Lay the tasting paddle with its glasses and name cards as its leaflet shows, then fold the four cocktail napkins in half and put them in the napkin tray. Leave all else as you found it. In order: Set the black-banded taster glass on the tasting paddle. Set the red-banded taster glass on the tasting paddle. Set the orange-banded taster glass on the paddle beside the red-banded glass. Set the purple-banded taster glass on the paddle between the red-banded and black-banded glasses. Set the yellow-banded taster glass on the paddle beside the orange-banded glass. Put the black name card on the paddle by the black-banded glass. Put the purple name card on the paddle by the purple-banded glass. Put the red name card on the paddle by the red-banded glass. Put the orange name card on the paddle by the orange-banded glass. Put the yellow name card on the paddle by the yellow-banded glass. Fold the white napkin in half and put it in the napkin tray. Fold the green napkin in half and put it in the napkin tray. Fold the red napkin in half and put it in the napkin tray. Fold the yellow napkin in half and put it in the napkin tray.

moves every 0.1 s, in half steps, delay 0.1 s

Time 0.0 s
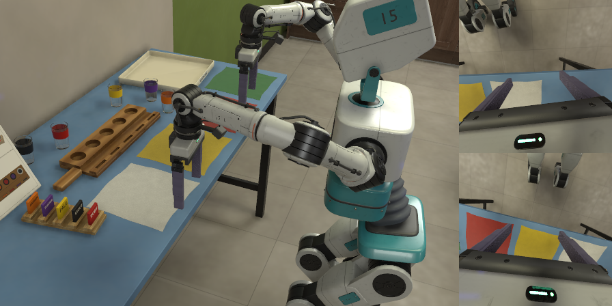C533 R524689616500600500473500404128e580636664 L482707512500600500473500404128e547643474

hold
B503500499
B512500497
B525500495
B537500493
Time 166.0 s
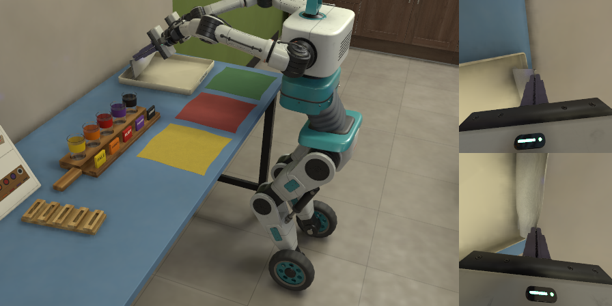C533 R426718799422559523444419517002e549656797 L413719754423559523444419517002e491654673

R528522490497500495500e515508526 L526520492499500496500
R526524492497500495500 L526522492499500496500
R525522494499500496500 L526524492497500495500
R526522492498500493500 L526524492498500493500
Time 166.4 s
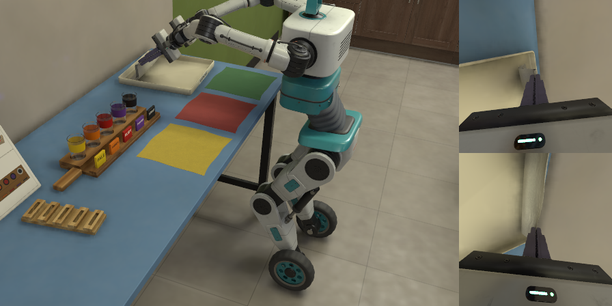C533 R432723797424561523441421517002e551657801 L418723752425562523441421518002e491653670

R525522494498500493500 L526526492498498493500
R525524494498500493500 L526524492498498493500
R526524492498500493500 L527524494498500493500
R526524492498500493500 L526524492498500493500e501496498
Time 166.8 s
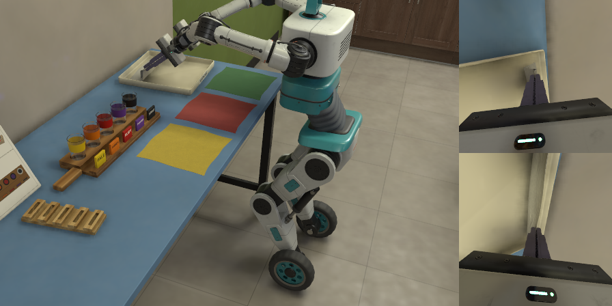C533 R438728796428566522437424519002e553657803 L424728750428566521437425519002e490654669

R525524494498500493500 L526524492497500495500
R525524494 L525522494497500495500
R526522492497500495500 L526524492497500495500
R526522492497500495500 L523522493497500495500
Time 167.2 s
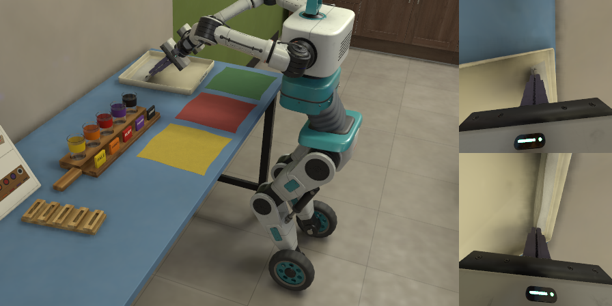C533 R443733794430569521434427520002e554657806 L430734749430569520434427520002e490654669

R523518493499500496500 L521518492499500496500
R518516495499500496500 L518514495499500496500
R512512496 L514510496
R507506498 L507506498
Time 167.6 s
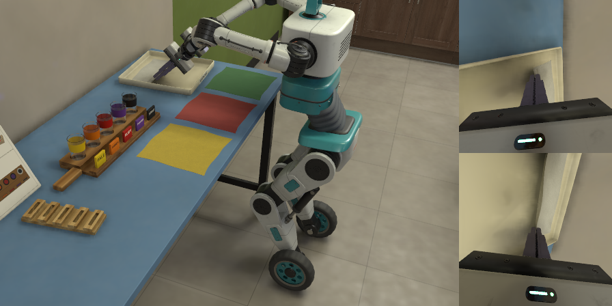C533 R447736793432570520433429520002e555657807 L433737748432571520432429520002e490654668

hold
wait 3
R500500500500500500514 L500500500500500500514
hold
hold
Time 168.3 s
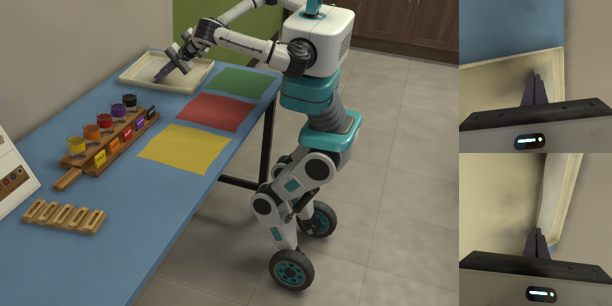C533 R448737793432571520432429520002e556658807 L434737747432571520432429520002e490655668

hold
hold
hold
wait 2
R516498495 L516496495
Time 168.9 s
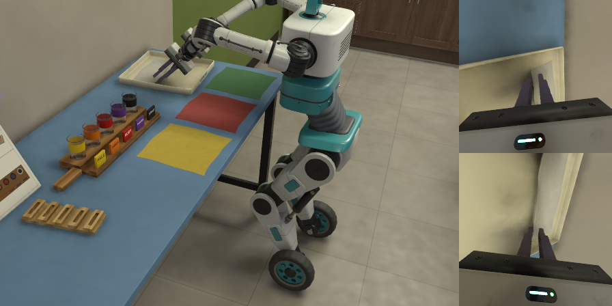C533 R448737793432571520432429520016e556658807 L434737747432571520432429520016e490655668

R533492488 L535492490
R549482485501502498500e523472518 L549482487
R556474483499502496500e526464517 L556476483499500497500
R557462485497500491500e529456516 L557462481497500491500
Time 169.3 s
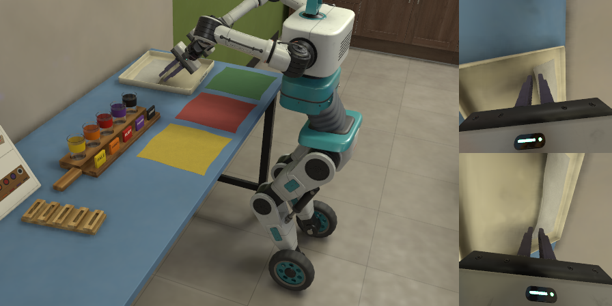C533 R457733790433571520432430521016e560652811 L444734745433571520432430521016e490650665

R556454485496500486500e528450509 L554454482495500484500
R554454482495500482500 L554454484494500481500
R556462483494500479500 L556462483494500481500e512464483
R558470483493500477500 L558468483492500479500e510468482
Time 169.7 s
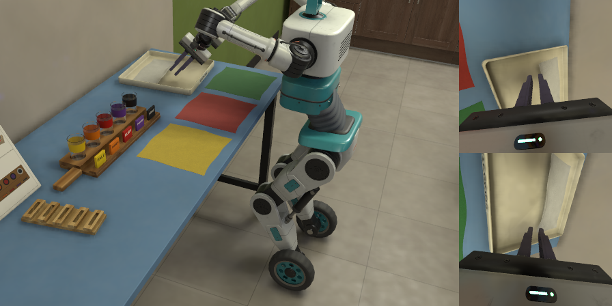C533 R469724786442579518424439523016e567643813 L456724741442579517424439523016e492642660

R561474482492500474500 L561474482492500474500e508476484
R562476478490500472500 L561478480492500472500e505482485
R564480479491500470528 L563478483493500470528e504486487
R563482481491500470500 L563480483491500470500
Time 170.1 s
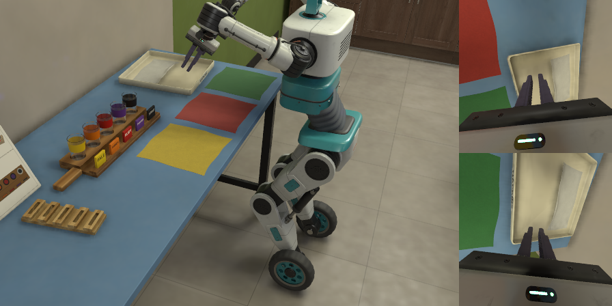C533 R481719783456589513415454526016e570638814 L467719737456589514415454526016e493638657

R563484481491500470500 L563484481490500472500
R563488481492500472500 L563490481492498474500
R565492481494500475500 L563494481493500477500
R569498483494500479500 L564498483494500479500
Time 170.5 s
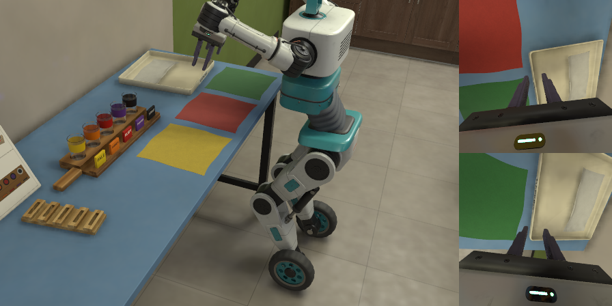C533 R497716778477597507407476528044e573636814 L483716733477597507407476528044e494637654

R572506486494502481500 L567504488494502481500e503496505
R580512493495504484500 L573512495493504483500
R587518497495506484500e536498520 L578518500494506485500
R590524500495508484500e537500521 L579524503494508485500
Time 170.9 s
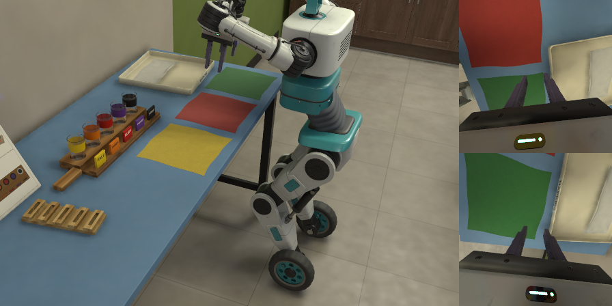C533 R511718776488599504406487530044e577635817 L497718731488599504406488531044e494636655

R588528502494510485500 L576526506496508486500
R579530503496508488500 L566532509496508488500
R568536504497508489500 L556536510497508491500
R547540503498506493500 L540538507498506493500
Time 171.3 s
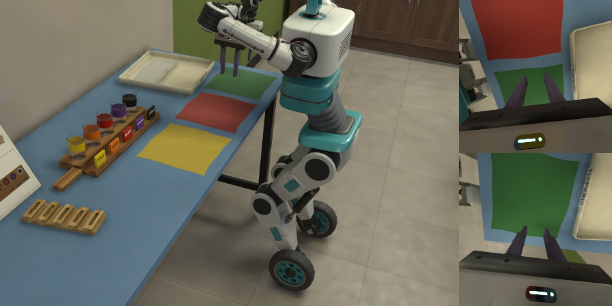C533 R530724777497600501407497536044e586637823 L512724733497600501407497537044e493639661

R528542503497502495500 L524542504e496516518
R512548502 L510550501e495518515
R502556501 L502554501e494522513
R500552500 L500550500501500498500e494524511
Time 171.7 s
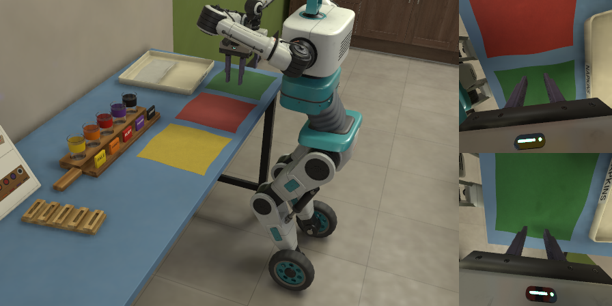C533 R535736777501600500408501538044e586642825 L517735733500600500408500538044e492644666

R500538500 L500540500e496520507
R500520500 L500522500
hold
R500500500
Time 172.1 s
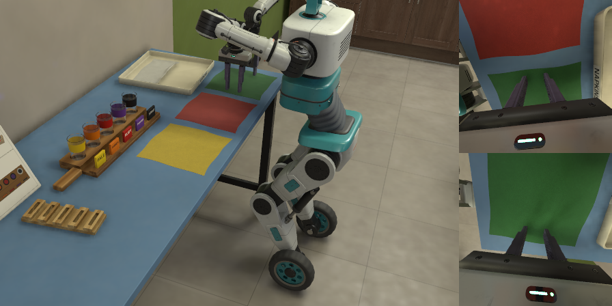C533 R535741777500600500408500538044e584644825 L517741733500600500408500538044e492647667

R500500500
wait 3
R500502500 L500502500
R500504500 L500504500
R500506500 L500506500
R500506500 L500506500
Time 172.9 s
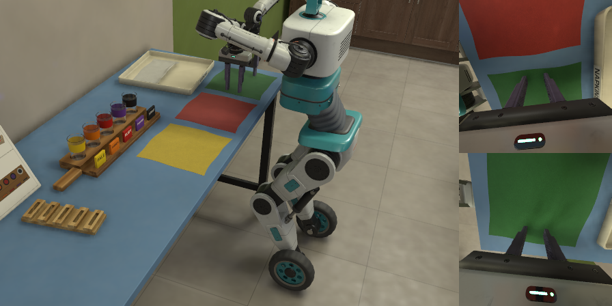C533 R535742777500600500408500538044e584645825 L517741733500600500408500538044e492647667

R500506500 L500506500
R500508500 L500506500
L500508500
hold
R500508500500502500492 L500506500500500500491
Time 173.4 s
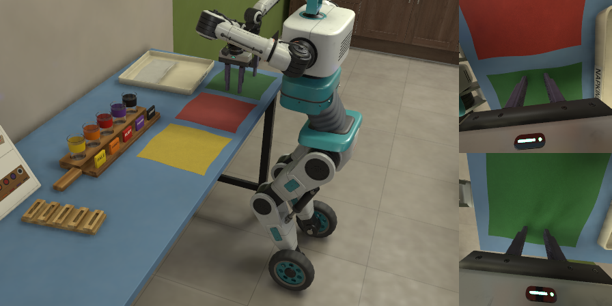C533 R535742777500600500408500538044e584645825 L517742733500600500408500538044e491648667

hold
R500506500500500500492
hold
L500504500
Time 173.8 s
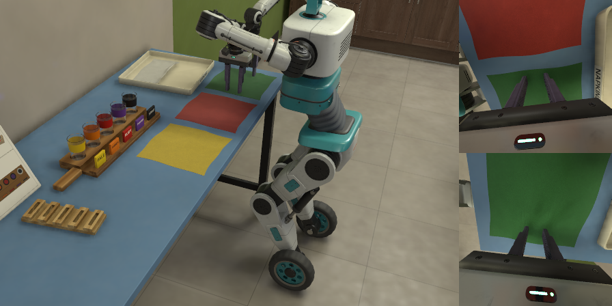C533 R535742777500600500408500538037e584645825 L517742733500600500408500538037e491648667

hold
R500506500500500500493 L497504501500500500495
hold
L498506499
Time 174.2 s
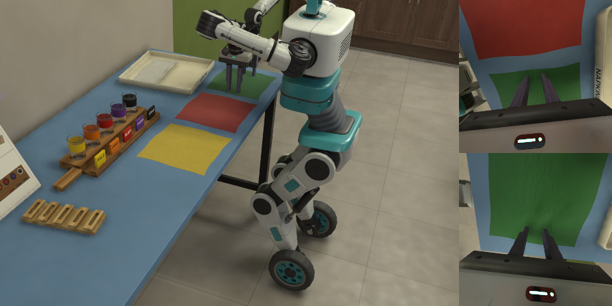C533 R535742777500600501408500538037e584645825 L517742733500600500408500538031e492648668

R499506502500500500504
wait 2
R499508502500500500493 L498506499500500500492
hold
R499506502500502500492
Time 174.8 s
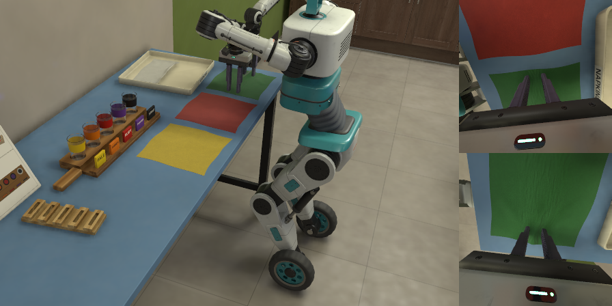C533 R535742777500600500408500538031e584645825 L517742733500600500408500538032e491648667

hold
R501506503500500500493 L498504499500500500494
L498506499
hold
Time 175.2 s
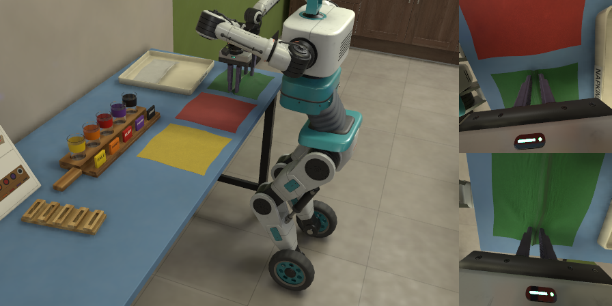C533 R535742777500600500408500539019e584645825 L517742733500600500408500538019e491648667

hold
R499508502500500500494 L498506499500500500492
hold
L501506498
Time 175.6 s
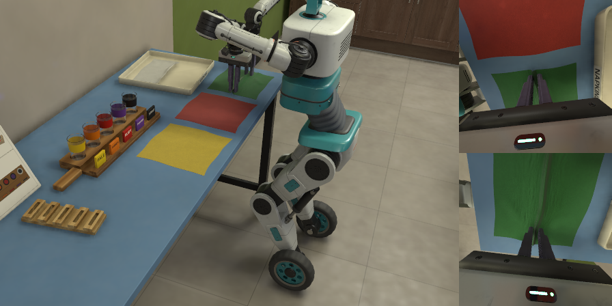C533 R535742777500600500408500538014e584645826 L517742733500600501408499538012e491648667

R499506502
R499506502500500500493 L501506498498502499494
R499506502500500500493 L501506498498500499494
L501506498498500499495
hold
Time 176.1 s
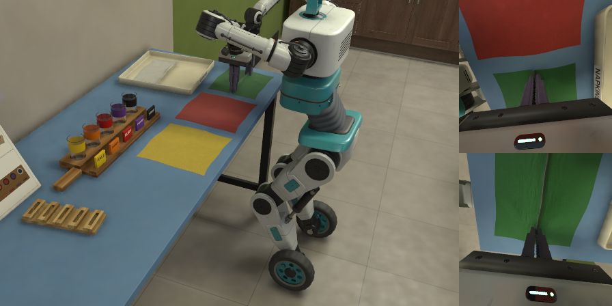C533 R535742777500600500408500538005e584645826 L517742733500600500408500538003e491648667

R501508503 L501508498
hold
hold
R501506503 L501506498
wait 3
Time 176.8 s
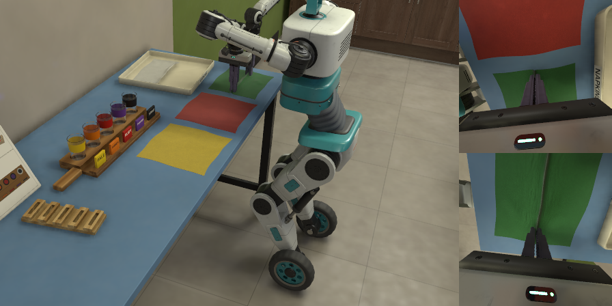C533 R535742777500600500408500538005e584645826 L517742733500600500408500539002e491648668

R499508502
hold
L501508498
R501506503
hold
L501506498
hold
R499508502
hold
hold
R501506503 L501508498
hold
hold
L501506498
R499508502
hold
hold
R501506503
L501508498
hold
L501506498
R499508502
hold
hold
R501506503 L501508498
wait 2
L501506498
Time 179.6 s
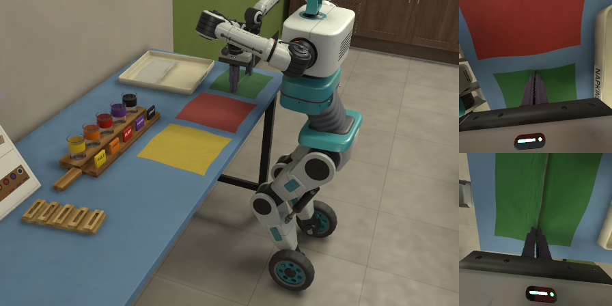C533 R535742777500600500408500538005e584645826 L517742733500600500408500539002e491648668

R499508502
hold
hold
R501506503
L501508498
hold
L501506498
R499508502
hold
hold
L501508498
R501506503
hold
L501506498
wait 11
R499502502
R499504502
R499504502500500500495
hold
hold
hold
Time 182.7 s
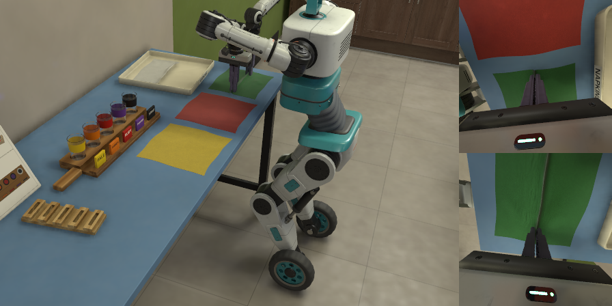C533 R535742777500600500408500538004e584645826 L517742733500600500408500539002e491648668

hold
hold
hold
R499490502 L501492498
R499472502 L501476498
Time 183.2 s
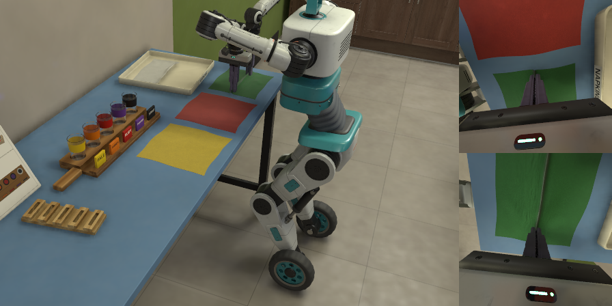C533 R535742777500600500408500539002e584645826 L517742733500600500408500539002e491648668

R502454501 L498454499
R502442501501500498500 L501442498
R500436500 L499436497
R500436500 L498436499e509468486
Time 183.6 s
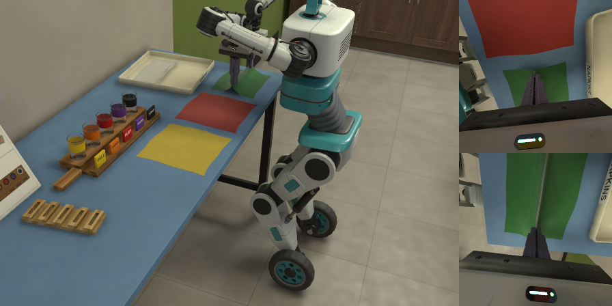C533 R535729777500600500408500539002e588641826 L517730733500600500408500539002e492643664

R497432501 L498432499e512464489
R496428501 L498426499e513466487
R496428501 L494426500e513470487
R494432500 L492434499e510476489
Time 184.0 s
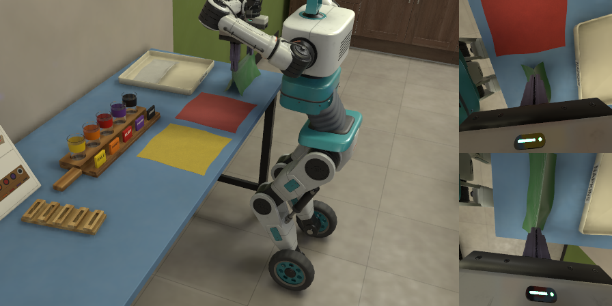C533 R534714777500600500408500539002e592635824 L516714733500600500408500539002e495636662

R491450501 L490450499e507482492
R487468502502500501500 L487468500
R476482503503498503500 L479482499501498503500
R466490501503498505500 L469490498502496507500
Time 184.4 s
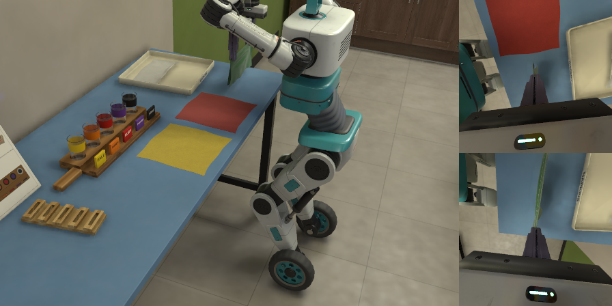C533 R531705777499600501408499538002e591632822 L513706733500600501408499538002e496633660

R451494501503496509500e478490484 L457494496503496509500
R439494501506494515500 L446494497504494514500
R428494502507494517500 L438494496505494516500
R421496503508494520500 L431496498506494519500e504492480
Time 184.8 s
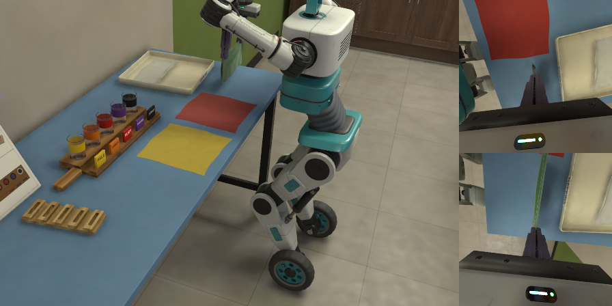C533 R521704777492600503407491535002e587631820 L504704733492600503407491535002e496633657

R417496504508494521500 L426496501508494521500
R416496506507494523500 L426494501507494523500
R415496510507494523500e475498486 L425496505507494523500
R417498510507494523500 L424496507508494521500
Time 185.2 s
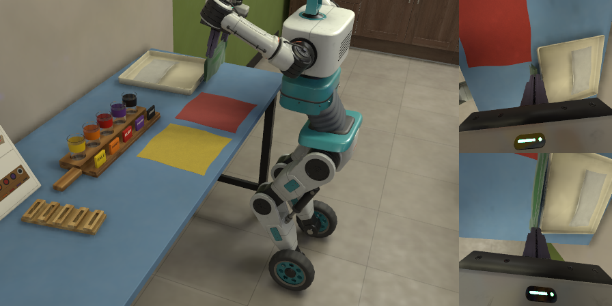C533 R500703778475597508408474529002e579631815 L486703733474596508408473529002e496632653

R422498514507496523500 L427498510506496521500
R429498517507498523500 L432500514505498523500
R432500520507500523500 L435500519507500523500e502498507
R432502522508500526500 L434500521507500523500
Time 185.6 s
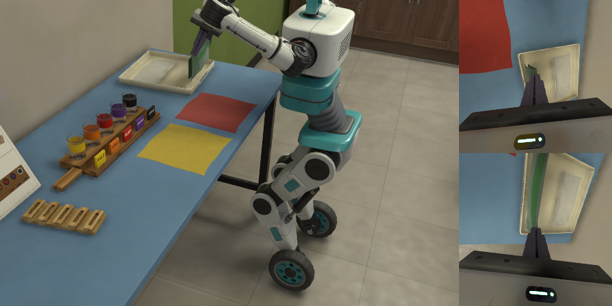C533 R485703782460591512413458526002e575632813 L471703736459591512413458526002e496632653

R432504522508500526500 L432504520508500526500
R432506522508500526500 L432508520508500526500
R432510522506502525500e484510492 L434508521506500525500
R434510521507502523500 L434510521507500523500
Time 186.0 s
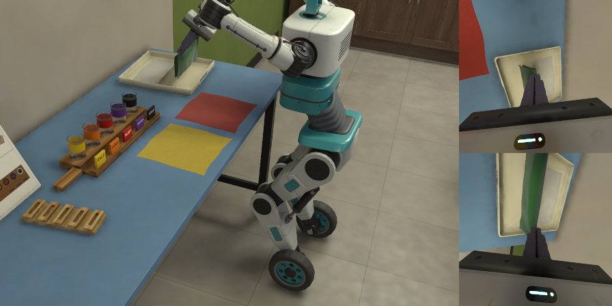C533 R470704786444581517422441523002e571635812 L456704740444581517422441523002e495634656

R438512522506500521500 L439512520506500519500e495512515
R441516520505500516500 L442516517506500515500
R448522519504500512500 L446522516503500511500
R453526516503500509500 L453526514501500509500
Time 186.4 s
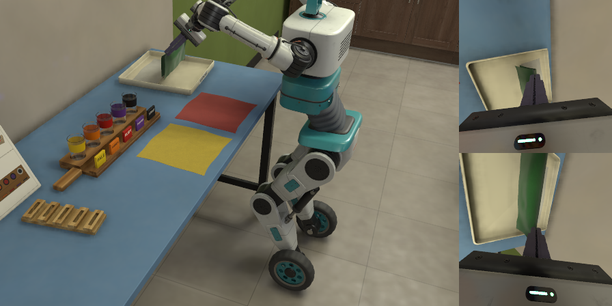C533 R457707790435573520430432521002e565639810 L443707744435573519430432521002e494638659

R464524513 L465524512502500507500
R476520509501500504500 L476520509
R487510506 L488512504
hold
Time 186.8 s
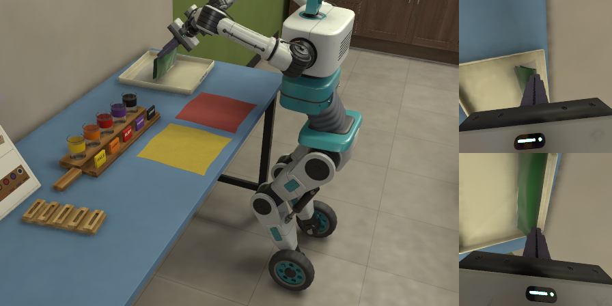C533 R451711792433571521432430520002e562643809 L438711746433571520432430520002e492641661

R499500502
hold
hold
hold
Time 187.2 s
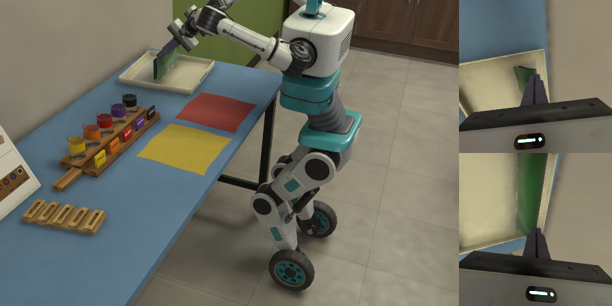C533 R451711792432571521432429520002e562643809 L438712746433571520432430520002e492642661

hold
hold
hold
hold
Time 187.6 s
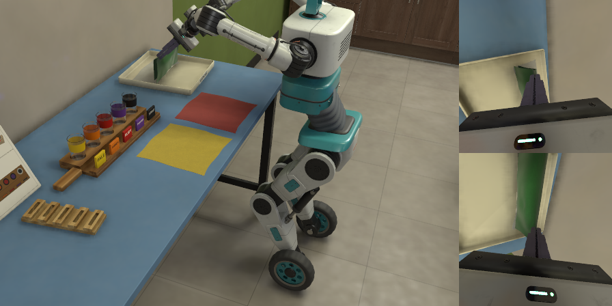C533 R451711792433571521432429521002e562643809 L438712746433571520432430520002e492642661

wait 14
R503508499 L501508498
R505516497 L505516497
R511522497 L510522495
R518524495 L515524494499500502500
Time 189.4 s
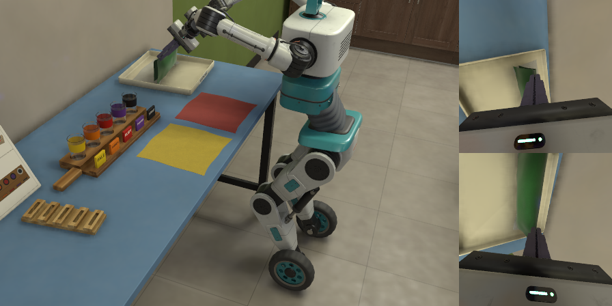C533 R452713792433571521432429521002e562644809 L438713746433571520432430520002e492643661

R523524493 L521524492e500500500
R526522492 L526520492e501496498
R528522492 L528520492e499500496
R528522492501500498500 L527522490499500497500e499504497
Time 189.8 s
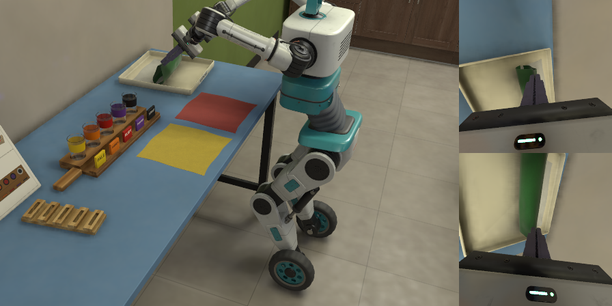C533 R457718790432571521432429520002e564645812 L443719744432571520433429521002e492643661

R525524494499500497500 L526524492e499504497
R525522494499500497500 L524522491499500497500e498504499
R525524494 L524524491e497506501
R525524494501500498500 L524524491501498498500e497506501
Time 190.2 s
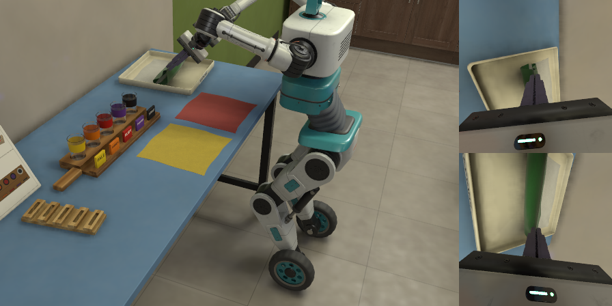C533 R462723788433572520431430521002e565646813 L448723743433572520432430521002e491644661

R523526493 L523524493501498498500
R523524493499502497500 L523524493499500497500
R525524494 L523524493
R525524494501500498500e503502503 L526524492
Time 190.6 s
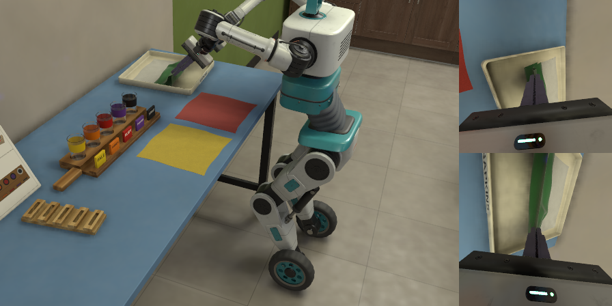C533 R468729787434573520431431521002e566648815 L454729741434573520430431521002e491646661

R525524494501500496500 L526524492499500497500
R523522493499500496500 L526524492
R525522494 L523520493499500497500
R523520493499500497500 L521520492499500497500
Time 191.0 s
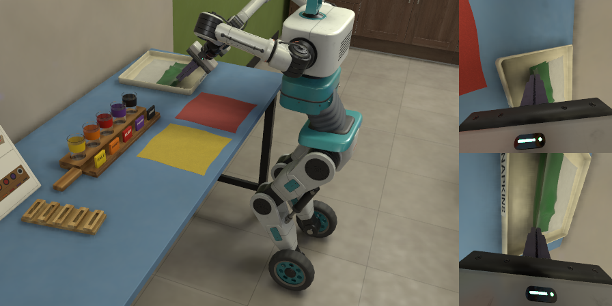C533 R473734785436574520429433521002e567649816 L460734739435574520429432521002e490648662

R518516495499500497500 L517516493499500496500
R514512496499500497500 L514512496
L507506498
L503502499
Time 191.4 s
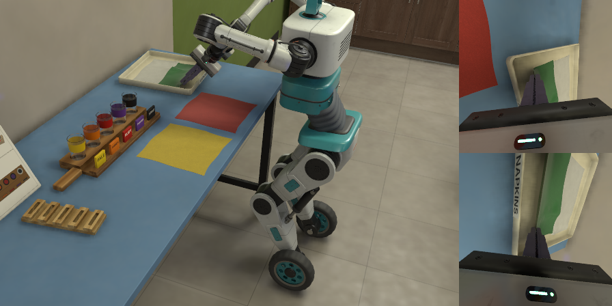C533 R477737784437575519428434522002e567650817 L463737738437575520428434521002e490649662

hold
hold
hold
R504500499501500498500 L503500499499498497500
R507500498499500496500 L507500498497498497500
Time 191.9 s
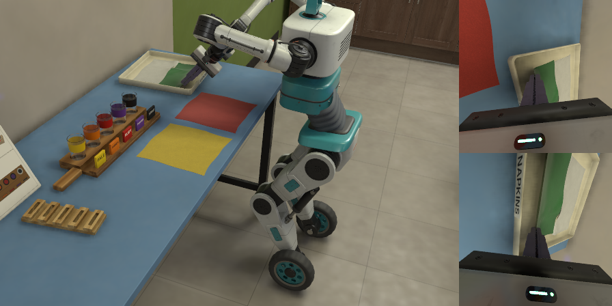C533 R477737784437576519428435522002e567650817 L464737738438576519427435521002e490649662

R509500499500500494500 L509498499497500497500
R507500498499500496500 L507498498497500495500
R505500497499500497500 L505500497
hold
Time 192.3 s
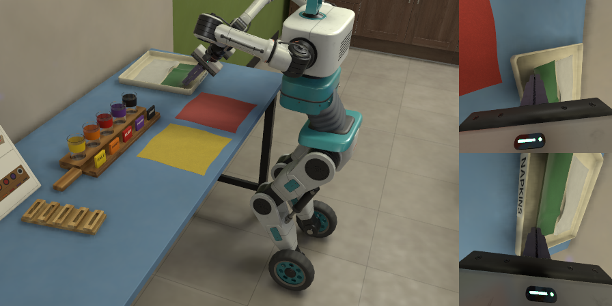C533 R479737783440578518426437522002e567649816 L465737738440578518425437522002e490649662

hold
L500500500
hold
R500500500500500500513 L500500500500500500513
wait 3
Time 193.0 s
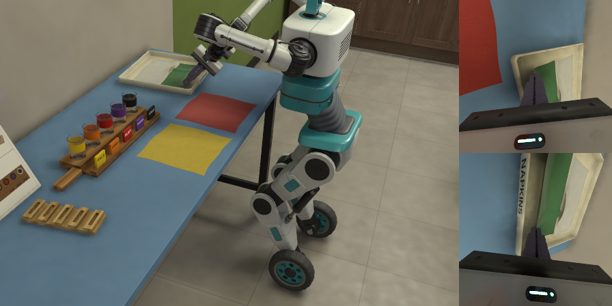C533 R479737783440578518425437522015e568649817 L465737738440578518425437522015e490649662

hold
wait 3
R511490497501500498500 L511488497
R525476494 L525476494499500497500e507476498
R533456490498498493500 L535458490498500493500
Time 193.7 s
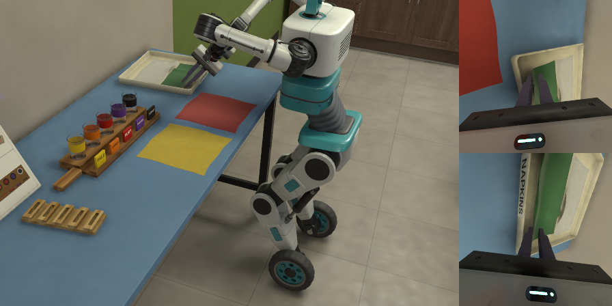C533 R481736783441578518425438522015e569647817 L467735737440578517425438522015e491646661

R537444491496500488500 L539444490497500489500
R537442489495500484500e528450497 L538440487495500484500
R535446488494500479500 L536446487492500479500
R533460482493502477500 L533460483492500479500
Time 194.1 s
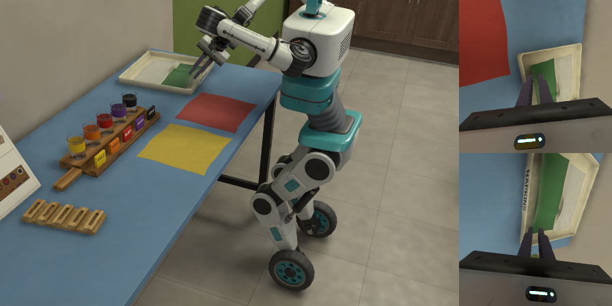C533 R488725781446583516421444523015e574640817 L474725735446583516421444524015e492640658

R532474473493502477500 L527474475492502479500
R528484459495504477500 L519484462492504479500
R524484445492506479500 L513486447493506477500
R521488429492508479500 L511488434493506477500
